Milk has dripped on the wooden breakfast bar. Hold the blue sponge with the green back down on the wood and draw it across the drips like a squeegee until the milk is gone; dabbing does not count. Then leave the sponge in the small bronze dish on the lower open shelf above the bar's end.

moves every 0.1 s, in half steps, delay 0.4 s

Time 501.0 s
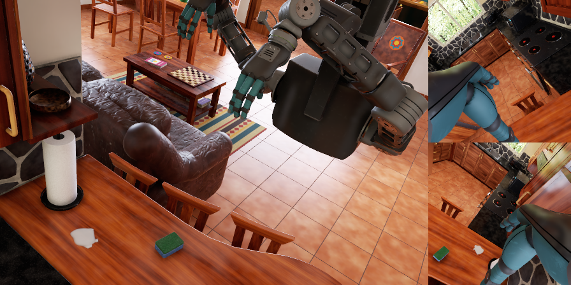C534 R503592539500600500442500418096t515488623i521606624m504606625r487607622e520601630 L536596440500600500557500582096t515512623i521394624m504394625r487393622e631590454

hold
B505500500
B516500500
B532500500
B546500500
B555500500
B558500500
B555500500
B546500500
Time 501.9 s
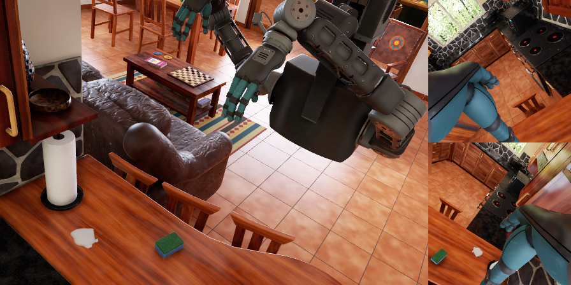C534 R498592532500600500442500418096t515488623i521606624m504606625r487607622e516601625 L531596433500600500557500582096t515512623i521394624m504394625r487393622e627590448

B533500500
B516500500
hold
hold
hold
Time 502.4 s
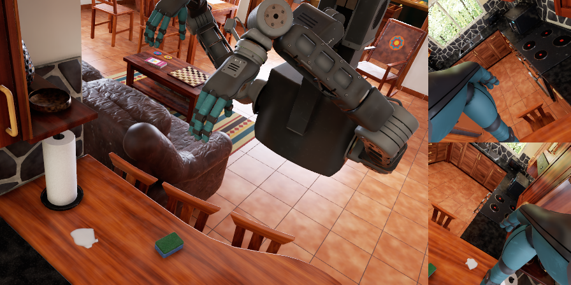C534 R482592510500600500442500418096t515488623i521606624m504606625r487607622e500601602 L515595411500600500557500582096t515512623i521394624m504394625r487393622e611590426

hold
hold
R503518499500496500500t500502501i500498501m500498500r500498500
R505540498500490500500t500505501i500495501m500495500r500495500
R508568496500484500500t500504501
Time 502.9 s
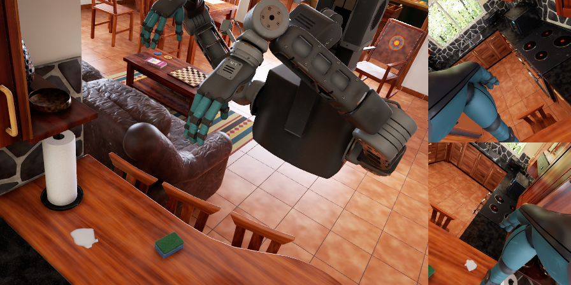C534 R481592508500600500442500418096t515488623i521606624m504606625r487607622e498601599 L514596409500600500557500582096t515512623i521394624m504394625r487393622e609590422

R508584494500480500500t500507501i500494501m500495500r500495500
R508576494500480500500i500496500m500495500r500495500
R508558496500484500500t500507501i500497500m500499500
R508548496502488501500t500520501i500490501m500495500
R508548494502488501500t500507501i500496501m500497500e436608408 Le500500500
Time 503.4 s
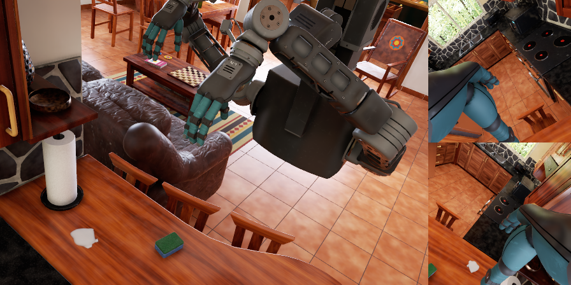C534 R482603508500600499449500414094t515492624i521601625m504602625r488602622e493609599 L514596409500600500557500582096t515512623i521394624m504394625r487393622e609590422

R508558496502484501500t500495499i500502500m500498500e453618410
R508584496501480498500m500501500e481630432
R510604495501476498500i500504499e508632458
R512612496502474501500e531624485
R513610494502472501500e546608514
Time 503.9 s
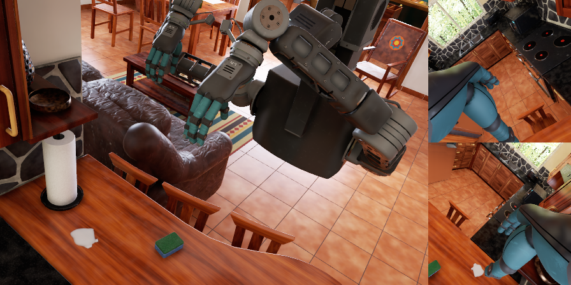C534 R484618506500600499461499408071t515508626i521592627m504596625r488598622e475637584 L514595409500600500557500582096t515512623i521394624m504394625r487393622e609590422

R513608494500472500500e558592533
R513610494500472500500e568578549
R513610494500474500500e575562560
R510610495502474501500e578542567
R510608495502472501500e576532562
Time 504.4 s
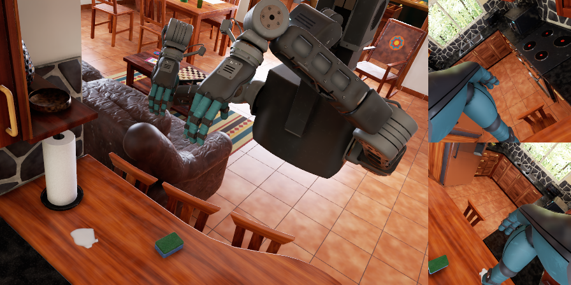C534 R487645505500600500484500401085t515497624i521597626m504597625r488598622e478670575 L514595409500600500557500582096t515512623i521394624m504394625r487393622e609589422

R511608493500472500500e574536542
R513610494500474500500e571542527
R513610494500474500500
R513610494500472500500
R513608494500472500500
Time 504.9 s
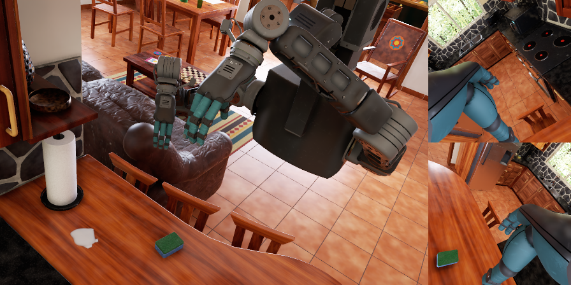C534 R489674503500600500509500400085t515497624i521597625m504597625r488598622e497685590 L514595409500600500558500582096t515512623i521394624m504394625r487393622e609589422

R513608494499472502500
R511608493499474502500
R511610491500474500500
R513608494500472500500
R513608494500472500500
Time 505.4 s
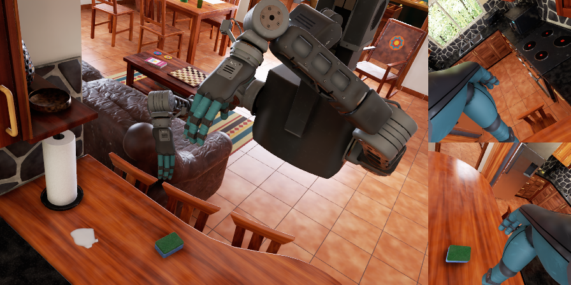C534 R493703501500600500533500405085t515497624i521597625m504597625r488598622e514693595 L514595409500600500557500582096t515512623i521394624m504394625r487393622e609590422

R513606494500474500500
R509598492499476502500
R508582494497480501500e501512485
R506558496498486499500e503512486
R505536498500492500500e501508490
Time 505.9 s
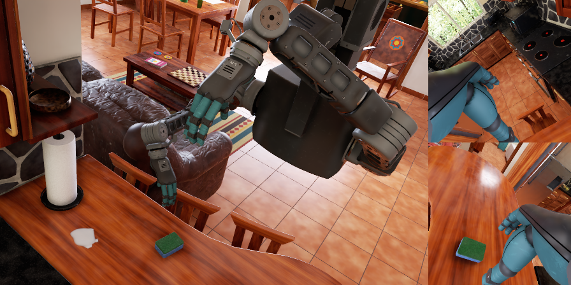C534 R496732500500600501555500416085t515497624i521597625m504597625r488598622e519695597 L514596409500600500557500582096t515512623i521394624m504394625r487393622e609589422

Re499504496
R500502500500498500500
hold
hold
hold
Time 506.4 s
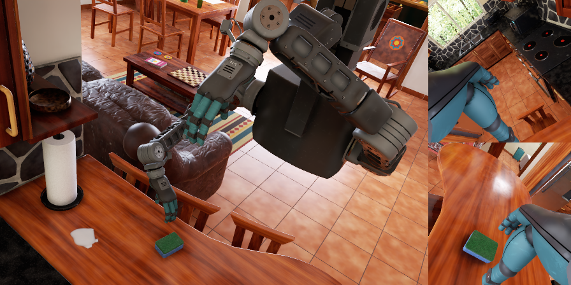C534 R497748498500600500566500425085t515497624i521597625m504597625r488598622e519697594 L514595409500600500557500582096t515512623i521394624m504394625r487393622e609589422

R508512494
R517526487
R529544476
R535558472
R536566470500498500500
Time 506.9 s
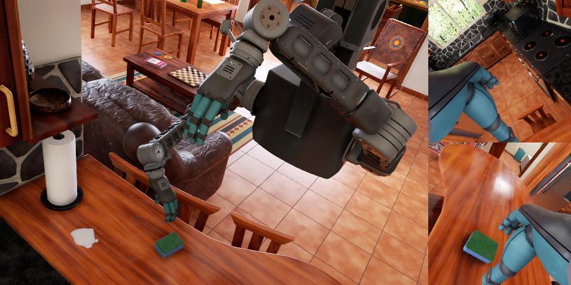C534 R497748498500600500566500425085t515497624i521597625m504597625r488598622e518697594 L514595409500600500557500582096t515512623i521394624m504394625r487393622e609590422

R533568473
R524564481
R515558488e519518481
R506554494e517516482
R503552497e513512486
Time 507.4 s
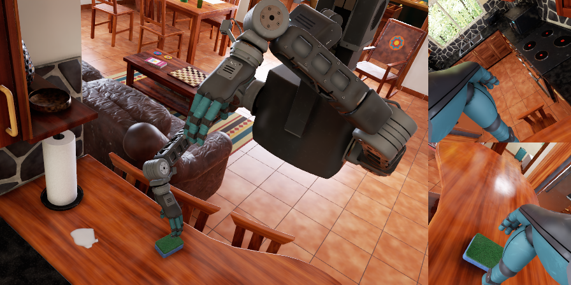C534 R505762492500600500567500426085t515497624i521597625m504597625r488598622e521702589 L514596409500600500557500582096t515512623i521394624m504394625r487393622e609590422

R502546501
R500534500
R500518500
hold
hold
